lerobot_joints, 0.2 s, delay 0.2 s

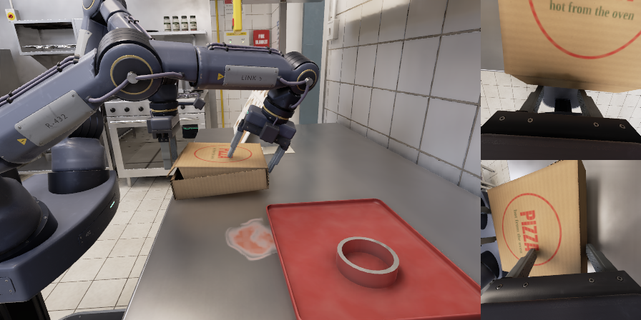R joints -16 67 0 34 1 104 -66, 561 -13 950, -42 21 -88, 90 -1 -43, 92. L joints -27 24 6 113 -23 57 48, 356 55 936, 0 0 -100, -1 -100 0, 61. Torso joints 469. Base. Camera 511 -632 1170, 4 94 -33, 100 -5 -4
{"right_j1.pos": -16.5, "right_j2.pos": 67.0, "right_j3.pos": 0.4, "right_j4.pos": 34.0, "right_j5.pos": 0.9, "right_j6.pos": 104.5, "right_j7.pos": -65.6, "right_grip.pos": 83, "left_j1.pos": -27.3, "left_j2.pos": 23.7, "left_j3.pos": 6.2, "left_j4.pos": 113.4, "left_j5.pos": -23.3, "left_j6.pos": 56.8, "left_j7.pos": 47.8, "left_grip.pos": 56, "t1.pos": 468.7, "forward.pos": 0.0, "left.pos": 0.0, "turn_left.pos": 0.0}

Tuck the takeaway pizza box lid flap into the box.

{"right_j1.pos": -16.4, "right_j2.pos": 67.1, "right_j3.pos": 0.5, "right_j4.pos": 34.2, "right_j5.pos": 1.1, "right_j6.pos": 104.8, "right_j7.pos": -65.6, "right_grip.pos": 82, "left_j1.pos": -31.2, "left_j2.pos": 19.0, "left_j3.pos": 5.0, "left_j4.pos": 115.9, "left_j5.pos": -30.2, "left_j6.pos": 52.5, "left_j7.pos": 53.9, "left_grip.pos": 56, "t1.pos": 469.1, "forward.pos": -0.1, "left.pos": 0.0, "turn_left.pos": 0.0}
